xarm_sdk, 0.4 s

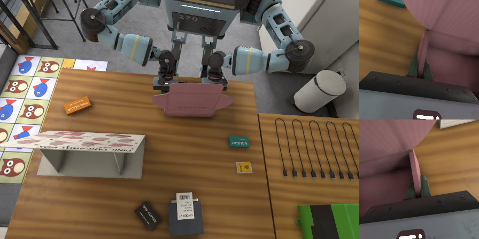R 517 -89 32, 61 10 -79, 18 -98 1, 9. L 474 132 34, 59 11 -80, 17 -99 -1, 10. Base. Camera 984 -17 889, -42 1 -91, -15 99 8
right.set_servo_cartesian([516.7, -89.0, 31.8, 179.4, -38.0, 10.6])
right.set_gripper_position(70)
left.set_servo_cartesian([474.2, 131.7, 34.3, -179.6, -37.0, 9.7])
left.set_gripper_position(75)
base.move(0.0, 0.0, 0.0)

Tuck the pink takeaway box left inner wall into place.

right.set_servo_cartesian([517.0, -88.4, 27.6, 179.4, -39.0, 11.1])
right.set_gripper_position(37)
left.set_servo_cartesian([472.3, 131.2, 20.1, -179.3, -38.6, 8.9])
left.set_gripper_position(57)
